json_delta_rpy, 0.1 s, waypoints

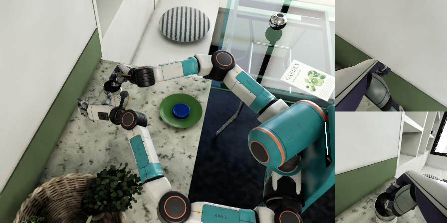R 775 -277 163, 57 15 -80, 38 -92 10, 15, tips 15 33 122, 24 62 123, 6 62 123, -9 31 78, -18 32 70. L 783 -103 250, 51 -79 -34, -84 -54 0, 93, tips 15 10 122, 22 -103 119, 5 -104 123, -12 -106 120, -28 -101 98. Camera 357 608 1210, 12 -60 -80, -97 -23 3

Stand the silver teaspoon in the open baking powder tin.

{"right": {"position": {"x": -41.4, "y": -18.7, "z": 36.6}, "rotation": {"roll": 0.0, "pitch": 0.1, "yaw": 0.1}, "grip": 0.41, "thumb": {"thumb_x": 0.0, "thumb_y": -12.8, "thumb_z": 0.0}, "index": {"index_x": 0.0, "index_y": 13.0, "index_z": 0.4}, "middle": {"middle_x": -0.2, "middle_y": 12.5, "middle_z": 0.0}, "ring": {"ring_x": 0.0, "ring_y": -0.1, "ring_z": -0.3}, "little": {"little_x": 0.4, "little_y": 0.2, "little_z": 0.5}}, "left": {"position": {"x": 1.2, "y": 2.9, "z": -1.0}, "rotation": {"roll": 0.0, "pitch": 0.0, "yaw": -0.4}, "thumb": {"thumb_x": -0.1, "thumb_y": 0.3, "thumb_z": 0.2}, "index": {"index_x": -0.1, "index_y": 0.4, "index_z": 0.0}, "middle": {"middle_x": 0.1, "middle_y": -0.2, "middle_z": 0.0}, "ring": {"ring_x": 0.1, "ring_y": 0.3, "ring_z": 0.1}, "little": {"little_x": 0.1, "little_y": -0.2, "little_z": 0.0}}}
